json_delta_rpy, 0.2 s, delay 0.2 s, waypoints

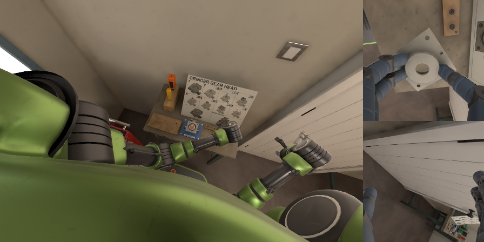R 436 -433 242, 66 -39 -64, 55 -33 77, 126, tips 0 -75 146, 12 74 147, -12 74 147. L 433 -145 90, 0 0 -100, 98 -21 0, 38, tips 0 27 145, 12 -28 146, -12 -28 147. Base. Head 20 66. Camera 88 19 918, 38 14 -91, 34 -94 0

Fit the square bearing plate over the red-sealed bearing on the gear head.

{"right": {"position": {"x": 0.1, "y": -0.1, "z": 0.1}, "rotation": {"roll": 0.1, "pitch": 0.1, "yaw": -0.1}, "index": {"index_x": 0.0, "index_y": -0.1, "index_z": 0.0}, "middle": {"middle_x": 0.0, "middle_y": -0.1, "middle_z": 0.0}}, "left": {"position": {"x": -1.8, "y": 63.2, "z": 30.0}, "rotation": {"roll": 0.4, "pitch": 0.1, "yaw": 20.0}, "grip": 0.19, "thumb": {"thumb_x": 0.0, "thumb_y": -13.8, "thumb_z": -4.3}, "index": {"index_x": 0.0, "index_y": 12.9, "index_z": -3.0}, "middle": {"middle_x": 0.0, "middle_y": 12.8, "middle_z": -2.9}}, "base": {"forward": -0.3, "left": 0.1, "turn_left": 0.0}}
